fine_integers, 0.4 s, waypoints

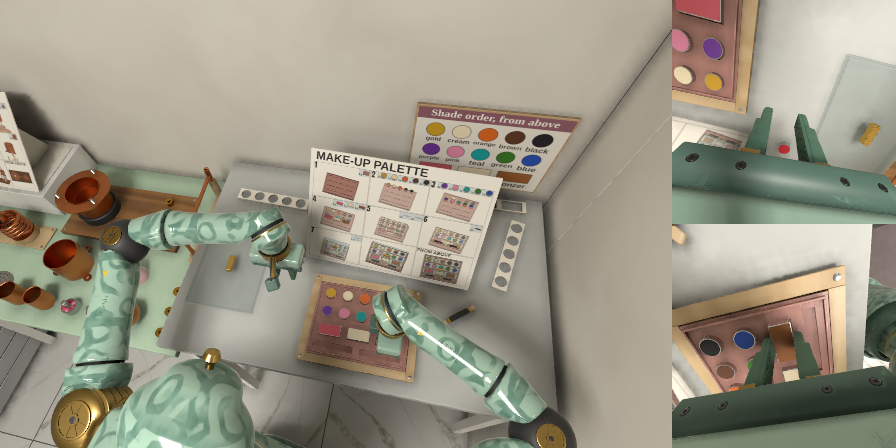R 485 -192 30, -1 0 -100, -99 -16 1, 25. L 538 83 83, 0 0 -100, -16 99 0, 29. Base. Camera 240 -207 935, 47 22 -86, 35 -93 -5
48522,-19183,3017,23881,-20392,-133,2484,53828,8335,8299,2588,-31284,34,2943,0,0,0

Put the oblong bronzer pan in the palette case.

48476,-18989,2764,23877,-20395,-117,1493,53824,8324,8290,2693,-31258,30,2943,-2,1,0
